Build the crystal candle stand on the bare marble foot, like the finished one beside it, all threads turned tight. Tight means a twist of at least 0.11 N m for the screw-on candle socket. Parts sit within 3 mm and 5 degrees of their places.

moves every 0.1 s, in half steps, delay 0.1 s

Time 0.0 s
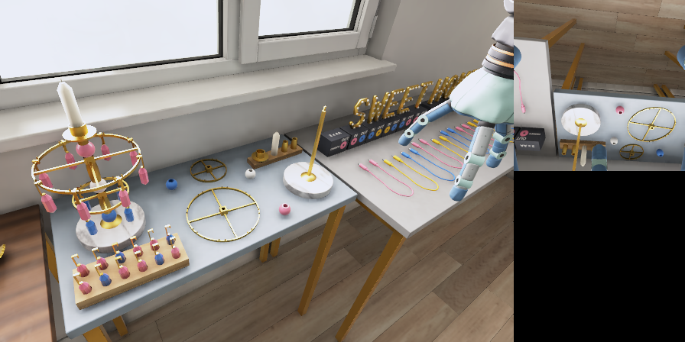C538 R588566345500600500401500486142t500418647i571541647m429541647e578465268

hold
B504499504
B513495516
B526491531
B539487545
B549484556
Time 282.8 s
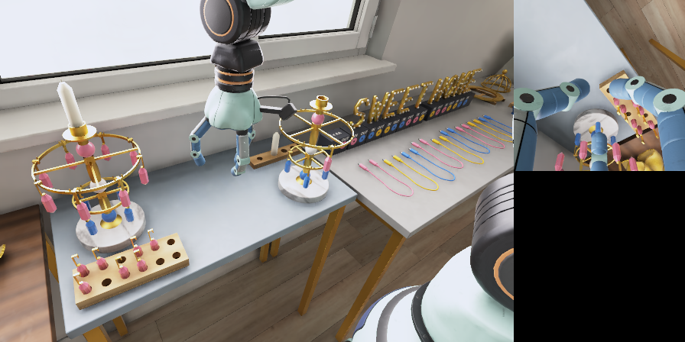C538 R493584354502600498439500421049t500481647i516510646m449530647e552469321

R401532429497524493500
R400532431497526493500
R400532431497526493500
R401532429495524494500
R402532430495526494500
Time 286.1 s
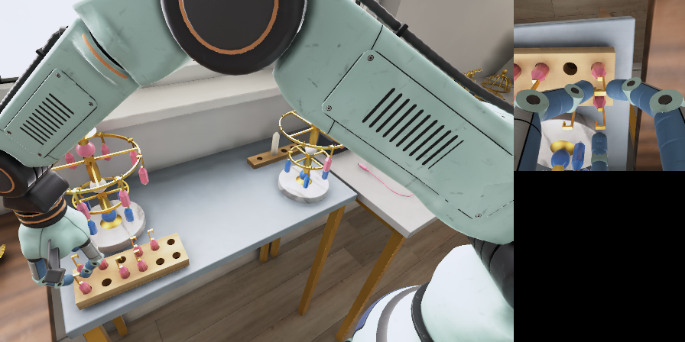C538 R431622324500600500400500502043t500486647i513508647m449530647e501509316

hold
Ri497498500
Rt500501499i497497500
hold
Ri498497499
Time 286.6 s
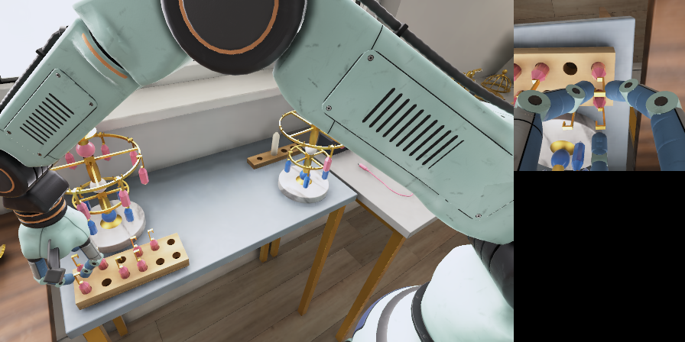C538 R431622324500600500400500502042t500486647i512507647m449530647e501509316

Ri499498498
R500498500i501499499
R500490500
R501478498498500499500
R510462490498500496500t500501500i499500499
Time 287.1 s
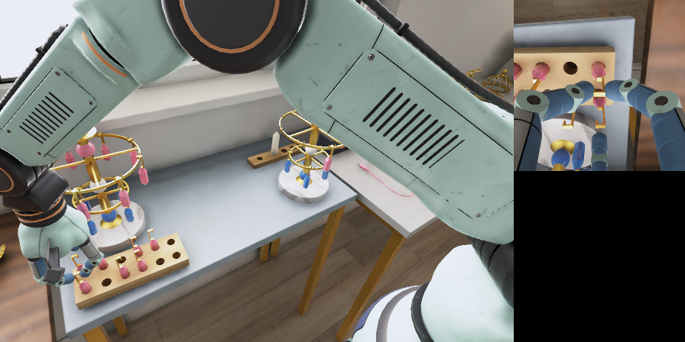C538 R431621324500600500400500502043t500486646i513507647m449530647e502508316

R521452480497502493500i498500499
R546454459494502484500t500501501i497499499
R568460447491502477500t500502500i496498499
R581462481492502480500t500502500
R589464530495504487500i498497499
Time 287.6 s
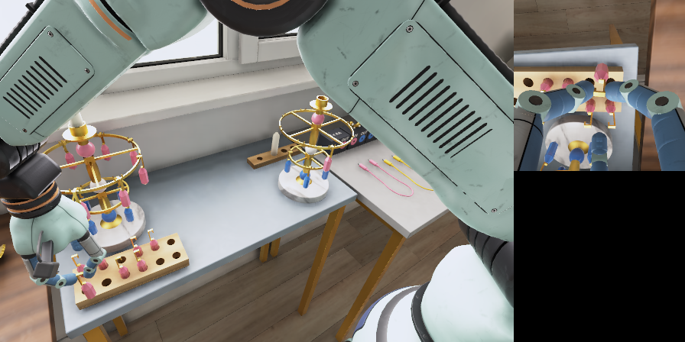C538 R443609315512599496401512503042t500486647i511508647m449530647e508498313

R587468567496508495500
R579474586497508501500
R575476593499506502500
R573476592499506502500
R573476592499508502500
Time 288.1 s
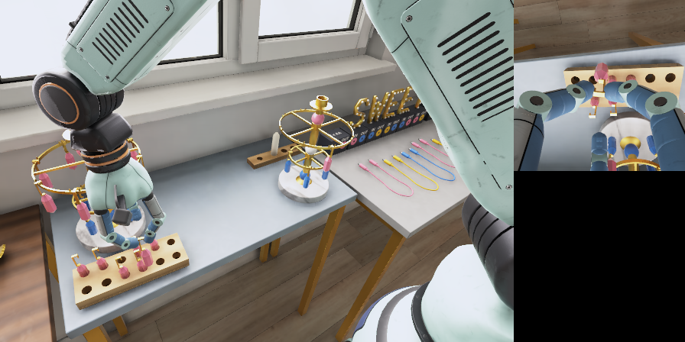C538 R465602335513599492401514508041t500486648i511507647m449530647e524486323

R575474593501508503500
R573474592501508503500
R571476590502506501500
R571478590502506501500
R573478592502508504500
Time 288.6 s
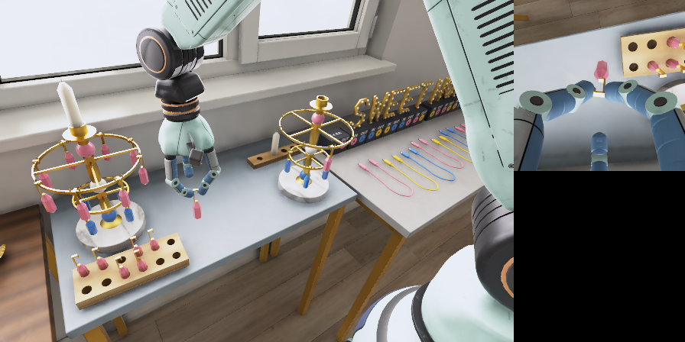C538 R484595360509599491402511515041t500486648i511507647m449530647e538479331

R570480592503508502500
R572482593505506503500
R571484595507506505500
R571484595508508503500
R568486595508508503500
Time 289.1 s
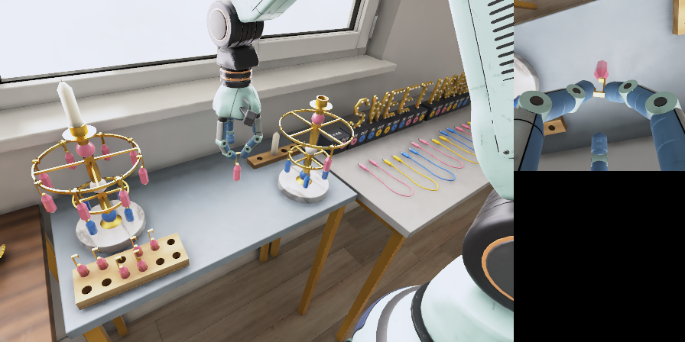C538 R503590385504600493403505522041t500486648i511507647m449530647e549477338

R564488590509506504500
R555492579508506503500
R545494562506506502500
R529496542
R517496524504502501500
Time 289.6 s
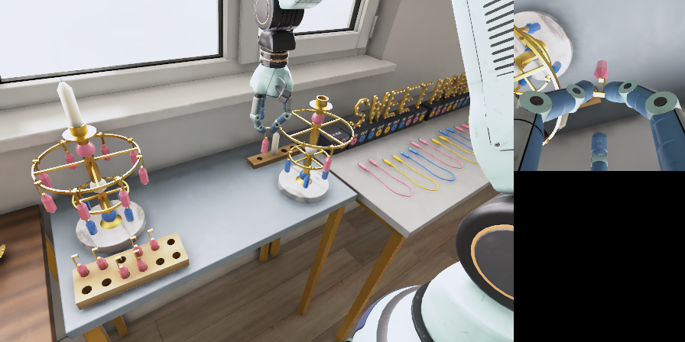C538 R518587406500600499404501528041t500486648i511507647m449530647e554479344

R509498511
hold
R501500503
R499500502
hold
